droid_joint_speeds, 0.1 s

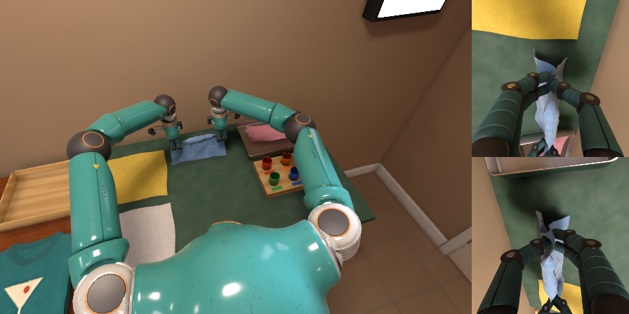R joints 103 38 -71 65 82 -84 -132, 642 -94 953, 21 0 -98, -98 -2 -21, 0, tips 0 -6 144, 12 9 146, -12 10 146. L joints 121 37 -109 63 -67 65 46, 640 89 952, 19 0 -98, 98 1 19, 0, tips 0 6 143, 12 -7 146, -12 -7 145. Torso joints 449. Base. Camera -118 29 1685, 64 -16 -75, -26 -97 -1

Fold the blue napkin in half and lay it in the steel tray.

[0.08, 0.03, 0.02, 0.04, -0.13, 0.06, 0.03, 1.00, 0.000, 0.000, 0.000, 0.000, 0.000, 0.000, 0.000, 0.000, 0.000, 0.13, 0.03, -0.06, 0.09, -0.20, -0.15, 0.15, 1.00, 0.000, 0.000, 0.000, 0.000, 0.000, 0.000, 0.000, 0.000, 0.000, 0.000, 0.000, 0.000, 0.00]
